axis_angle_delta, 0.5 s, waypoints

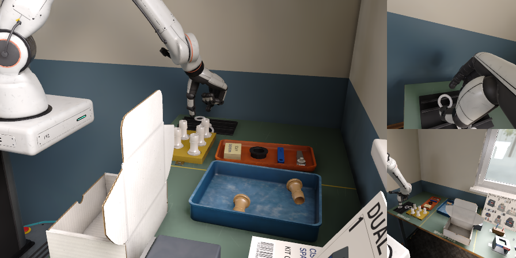R 474 416 51, -17 15 -97, 51 86 4, 31, tips 21 30 177, 22 103 178, 9 62 105, -14 57 93, -30 55 84. Base. Camera 866 -813 478, -30 88 -36, 95 33 0

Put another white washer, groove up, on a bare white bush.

position: 0.1 0.0 -2.6; gripper: 3.1; thumb: 0.0 0.0 0.0; index: 0.0 0.0 0.0; middle: 0.0 0.0 -0.1; ring: 0.0 0.1 0.0; little: 0.0 0.0 0.0
